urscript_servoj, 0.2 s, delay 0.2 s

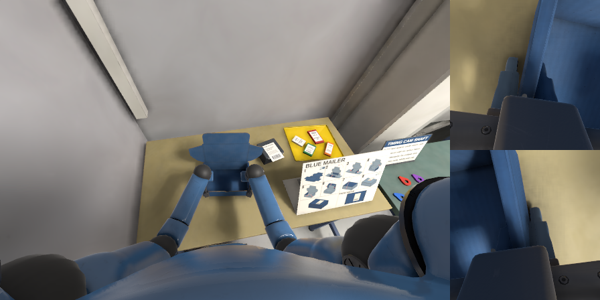R joints -8 -2 88 -4 -69 14, 485 -176 880, 31 -3 -95, -9 -100 0, 13. L joints -24 7 78 -11 -70 23, 510 65 883, 33 5 -94, -6 -100 -8, 18. Torso joints 846. Base. Head -6 56. Camera 95 -8 1760, 56 -6 -83, -10 -99 0
servoj([-0.1350, -0.0278, 1.5417, -0.0760, -1.2057, 0.2417]) # right
rq_move(219) # right
servoj([-0.4234, 0.1251, 1.3661, -0.1941, -1.2166, 0.3946]) # left
rq_move(206) # left
set_torso([0.846])
set_base([0.000, 0.000, 0.0000])
set_head([-0.1051, 0.9774])

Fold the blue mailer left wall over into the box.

servoj([-0.1376, -0.0346, 1.5493, -0.0815, -1.1777, 0.2340]) # right
rq_move(236) # right
servoj([-0.4306, 0.1260, 1.2925, -0.2370, -1.1401, 0.4326]) # left
rq_move(212) # left
set_torso([0.844])
set_base([0.000, 0.000, -0.0004])
set_head([-0.1032, 0.9771])
